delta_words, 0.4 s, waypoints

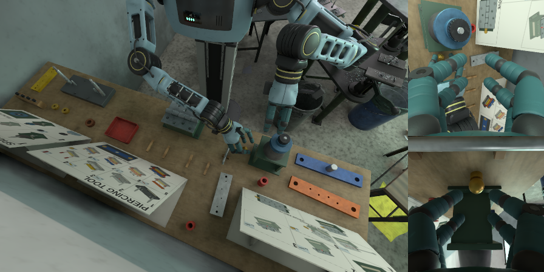R 142 703 270, 61 75 -25, 38 0 93, 32, tips 19 -24 131, 19 24 131, -19 25 131, -19 -24 131. L 184 486 249, -5 87 -49, -30 -48 -82, 22, tips 19 19 131, 19 -19 131, -19 -19 131, -19 19 131. Base. Camera 1558, -3 91 41, 100 4 0

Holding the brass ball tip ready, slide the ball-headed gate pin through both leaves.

R right 10 down 29 near 4 tipaway 0t500500500i500500500m500500500r500499500 L right 0i500500500m500500500r500500500 B500500500
